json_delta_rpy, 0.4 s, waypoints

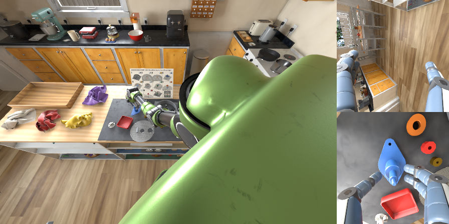R 703 -384 78, -5 0 -100, -100 -1 5, 42, tips 0 -30 145, 12 30 147, -12 30 147. L 408 408 266, 71 41 -57, -49 -28 -82, 126, tips 0 75 145, 12 -74 147, -12 -74 147. Base. Head -54 56. Camera 76 -58 922, 33 -45 -83, -81 -59 0

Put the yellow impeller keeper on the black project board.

{"right": {"position": {"x": -59.5, "y": -37.6, "z": 54.7}, "rotation": {"roll": -0.1, "pitch": -0.2, "yaw": 9.5}, "thumb": {"thumb_x": 0.0, "thumb_y": 0.2, "thumb_z": -0.1}, "index": {"index_x": 0.0, "index_y": 0.1, "index_z": -0.1}, "middle": {"middle_x": 0.0, "middle_y": 0.9, "middle_z": -0.1}}, "left": {"position": {"x": -0.3, "y": 0.2, "z": 0.0}}}
